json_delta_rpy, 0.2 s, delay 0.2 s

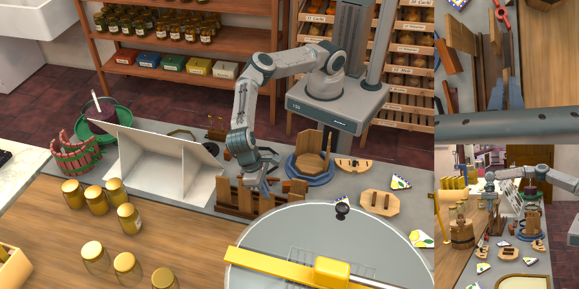R 708 132 138, -11 33 -94, 94 34 0, 6. Base. Camera 1406 584 1127, -54 -50 -68, -62 78 -8

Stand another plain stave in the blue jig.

{"arm": {"position": {"x": -18.5, "y": -4.0, "z": 23.4}, "rotation": {"roll": -0.2, "pitch": 0.0, "yaw": -4.6}, "grip": 0.00}}
